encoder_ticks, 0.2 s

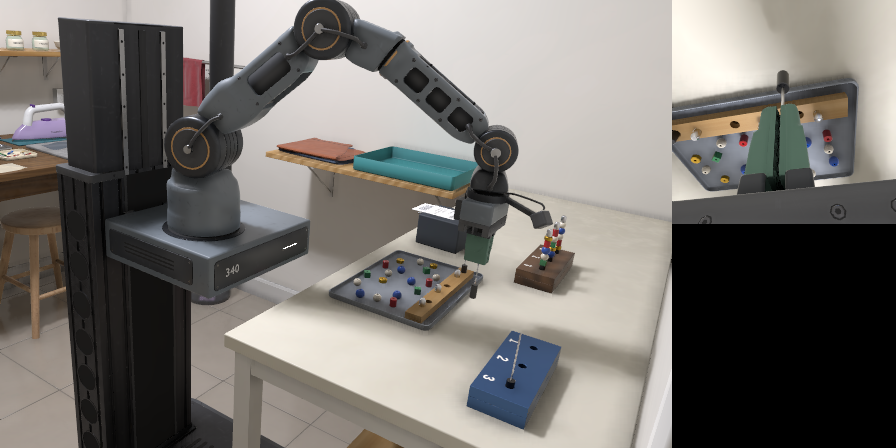R joints -18 39 86 0 56 18, 556 161 130, 0 0 -100, 0 -100 0, 1. Torso joints 495. Base. Camera 829 -760 477, -50 81 -32, 84 54 8
1843,2491,3023,2049,2681,2253,1,495,0,0,2048

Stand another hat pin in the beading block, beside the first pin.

1902,2538,2933,2048,2725,2194,0,495,0,0,2048
